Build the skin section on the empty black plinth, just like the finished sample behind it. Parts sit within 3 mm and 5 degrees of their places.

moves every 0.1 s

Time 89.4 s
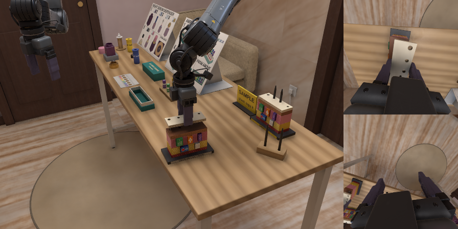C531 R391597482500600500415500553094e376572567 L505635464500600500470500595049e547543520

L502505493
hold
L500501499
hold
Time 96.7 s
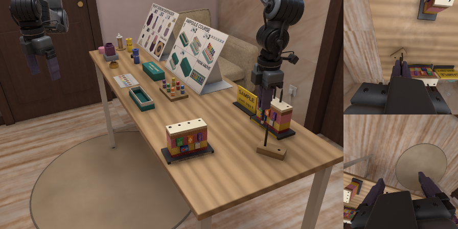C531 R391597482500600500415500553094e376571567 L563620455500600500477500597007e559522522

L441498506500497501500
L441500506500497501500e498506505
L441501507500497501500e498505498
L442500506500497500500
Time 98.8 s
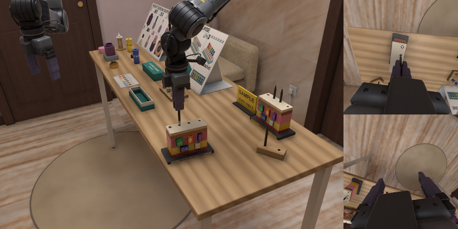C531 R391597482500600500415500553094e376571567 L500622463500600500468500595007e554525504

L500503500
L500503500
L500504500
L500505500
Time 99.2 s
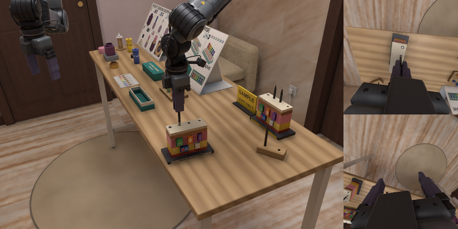C531 R391597482500600500415500553094e376571567 L500623463500600500468500595007e554526504

L500508500
L500511500
L500513500
L500515500
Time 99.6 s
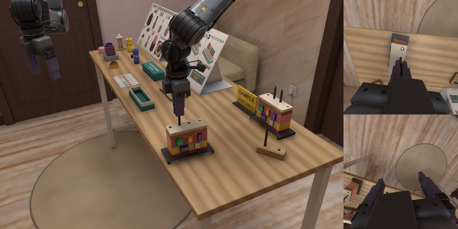C531 R391597482500600500415500553094e376571567 L500628463500600500468500595007e553529505

L500514500
L499512500
L500511500
L500510500
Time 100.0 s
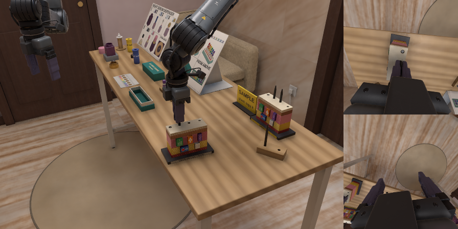C531 R391597482500600500415500553094e376571567 L500634463500600500468500595007e551532506

L500508500
L500505500500500500510
L500502500500500500509
hold
hold
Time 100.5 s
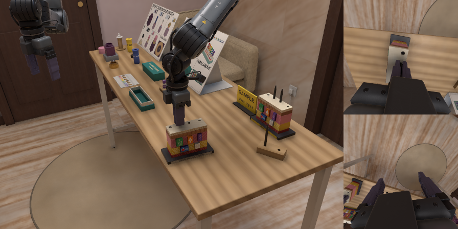C531 R391597482500600500415500553094e376571567 L500636463500600500468500595007e550533506

hold
hold
hold
hold
L500499500
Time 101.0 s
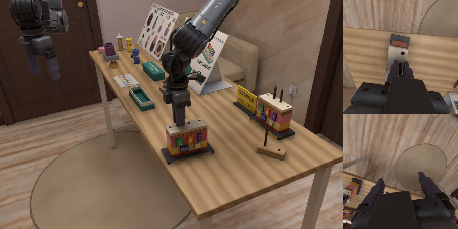C531 R391597482500600500415500553094e376571567 L500636463500600500468500595016e551533506

L500495500
L500490500
L500482500
L500474500
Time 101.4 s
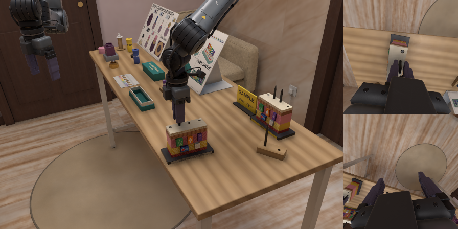C531 R391597482500600500415500553094e376571567 L500632463500600500468500595016e552531506

L502468500
L505466500500499500500
L513473499500496500500
L523483499500493500503
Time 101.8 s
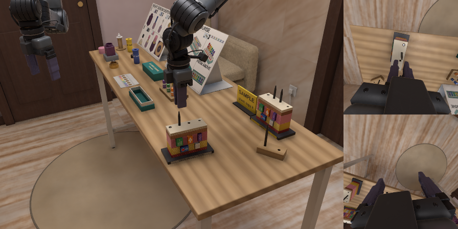C531 R391597482500600500415500553094e376571567 L503618463500600499465501594016e556522506

L535496499501490500500
L546506499501488500504
L552512498500486500500
L555515498500486500505
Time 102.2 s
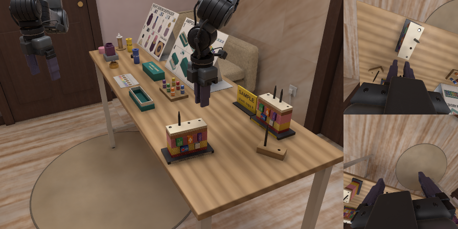C531 R391597482500600500415500553094e377571567 L522619462500600500449499586020e559521518

L556516498499485500500e496515526
L555516498499485499500e495516522
L555517500500485499500
L556516498500485500500
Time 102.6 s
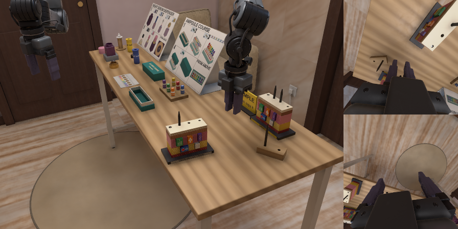C531 R391597483500600500415500553094e376571567 L544626461500600500432500574021e558526526

L553516497500486500500
L548516498500489499500
L538514498499492499500
L528512499499494499500
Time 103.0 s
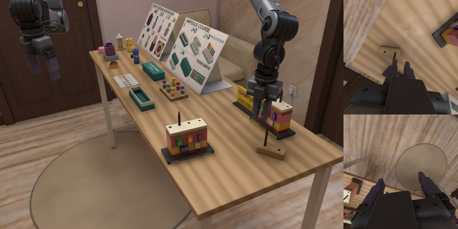C531 R391597482500600500415500553094e376571567 L568633460499600500419500558021e557527523

L516509500
L507506499500499500500
L503503499
hold
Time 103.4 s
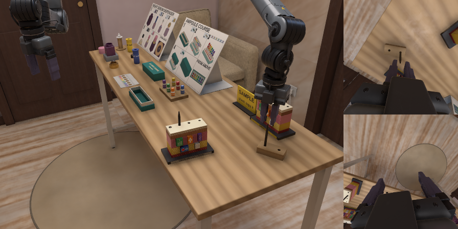C531 R391597482500600500415500553094e376571567 L573636460499600500417500556021e556528520

hold
L499500500
hold
hold
hold
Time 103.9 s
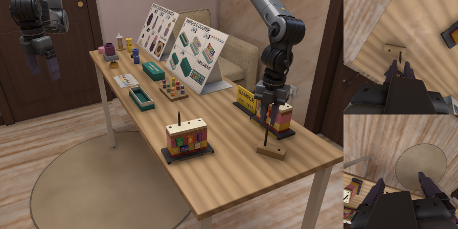C531 R391597482500600500415500553094e376571567 L573636460500600500417500556021e556528520

L500503500
L500507499
L499513499
L500519499500500499500
